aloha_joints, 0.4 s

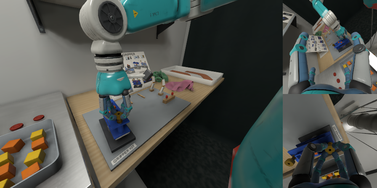R joints 82 51 -88 122 -96 75 163, 350 -156 1005, -1 -1 -100, -26 97 -1, 19, tips 0 -17 123, 17 0 124, 0 16 123, -16 0 124. L joints 51 42 -16 111 -75 77 -114, 419 93 1265, 1 -89 -46, -100 -1 0, 126, tips 0 73 123, 73 0 123, 0 -73 123, -73 0 123. Torso joints 560. Base. Head -42 28. Camera 144 -61 1182, 66 -59 -47, -67 -74 0
[0.895, 0.741, -0.272, 1.939, -1.312, 1.338, -1.985, 1.00, 0.000, 0.073, 0.123, 0.073, 0.000, 0.123, 0.000, -0.073, 0.123, -0.073, 0.000, 0.123, 1.425, 0.882, -1.532, 2.131, -1.682, 1.310, 2.853, 0.15, 0.000, -0.017, 0.123, 0.017, 0.000, 0.124, 0.000, 0.016, 0.123, -0.016, 0.000, 0.124, 0.560, 0.000, 0.000, 0.000, -0.733, 0.487]

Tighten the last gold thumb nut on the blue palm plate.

[0.895, 0.741, -0.272, 1.939, -1.312, 1.338, -1.985, 1.00, 0.000, 0.073, 0.123, 0.073, 0.000, 0.123, 0.000, -0.073, 0.123, -0.073, 0.000, 0.123, 1.438, 0.890, -1.531, 2.135, -1.664, 1.309, 2.394, 0.23, 0.000, -0.022, 0.122, 0.024, 0.000, 0.123, 0.000, 0.022, 0.123, -0.022, 0.000, 0.124, 0.560, 0.000, 0.000, 0.000, -0.733, 0.487]
